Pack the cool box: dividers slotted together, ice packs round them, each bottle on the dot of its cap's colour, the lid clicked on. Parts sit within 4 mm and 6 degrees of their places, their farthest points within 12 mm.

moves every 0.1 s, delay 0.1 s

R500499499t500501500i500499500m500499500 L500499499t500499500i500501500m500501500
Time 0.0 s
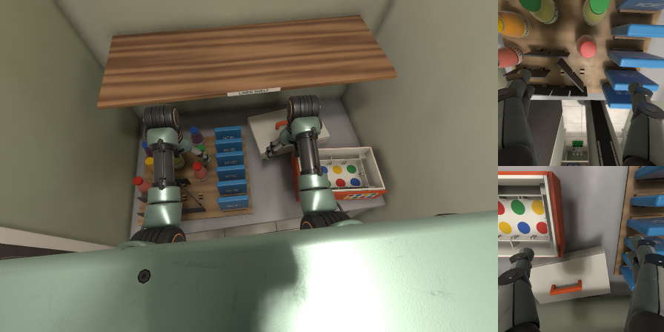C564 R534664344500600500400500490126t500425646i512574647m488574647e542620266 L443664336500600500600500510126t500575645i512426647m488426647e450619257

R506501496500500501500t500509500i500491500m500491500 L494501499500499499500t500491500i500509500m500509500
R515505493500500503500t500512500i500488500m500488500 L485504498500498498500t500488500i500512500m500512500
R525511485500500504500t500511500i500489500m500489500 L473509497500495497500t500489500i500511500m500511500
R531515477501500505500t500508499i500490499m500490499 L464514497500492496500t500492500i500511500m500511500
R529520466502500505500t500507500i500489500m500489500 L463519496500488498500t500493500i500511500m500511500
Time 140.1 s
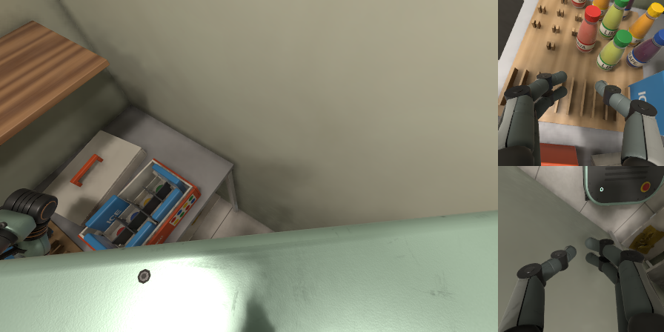C564 R555706271498599515401500490012t500485646i512514647m488514647e563608195 L347661249460571441413491548037t500528645i512473646m488473646e373585212

R501521500e500522500 L501520500e500522500
R501520500e500521500 L501520500e499520500
R501522500e500522500 L501521500e500522500
R501519499e500520499 L501518500e498518500
R501515499e500520497 L501514500e494513501
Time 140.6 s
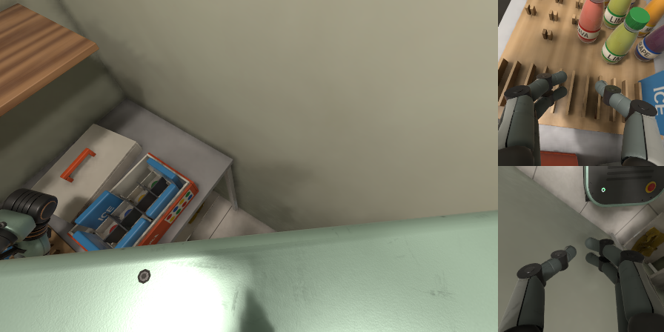C564 R555706271498599515401500490012t500485646i512514647m488514647e563608195 L347661249461571441413491548037t500528645i512473646m488473646e373585212

R501507500 L501506500e495505501
L501501500e498501501
hold
hold
hold
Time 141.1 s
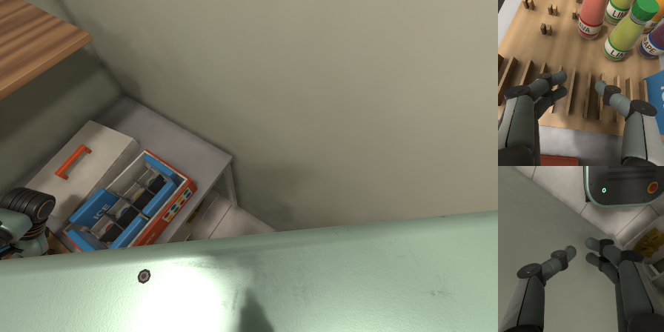C564 R555704271498599515401500490012t500485646i512514647m488514647e563608194 L348659249460571441413491548037t500528645i512473646m488473646e371582212

L494495504
L486490509499501500500
L477485514499502501500
L472482518499503501500
L466478521499503501500
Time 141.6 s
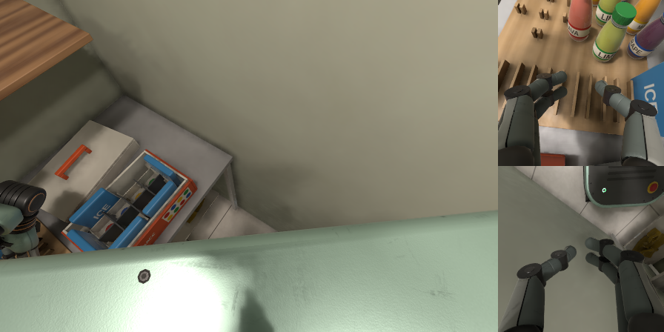C564 R555704271498599515401500490012t500485646i512514647m488514647e563608194 L339654254459570441414491550037t500528645i512473646m488473646e369580216

L464476522498503500500
L463476522498503500500
L463478522499503498500
L465487522499502496500
L468495522499501493500
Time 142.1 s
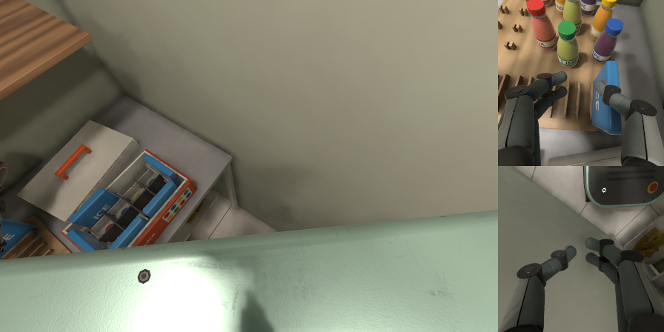C564 R555704271498599515401500490012t500485646i512514647m488514647e563608194 L319644265459570441416496554037t500528645i512473646m488473646e369583227

L477503518499500492500
L486505512500500493500
L494504505500500496500
L499501501
hold
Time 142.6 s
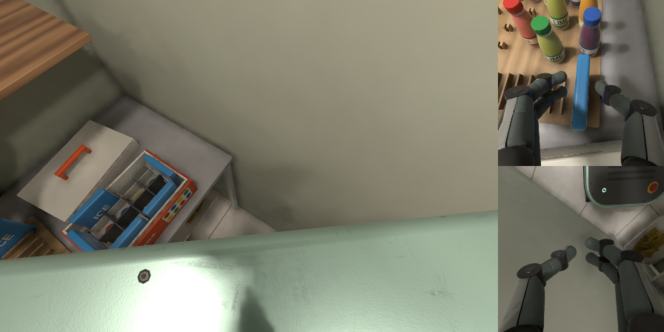C564 R555704271498599515401500490012t500485646i512514647m488514647e563608194 L313646271467573440416505553037t500528645i512473646m488473646e373588239

hold
hold
hold
L500507500t500497500i500501500m500502500
L500515500t500487497i500509498m500509498
L501517500t500496499i500503500m500503500
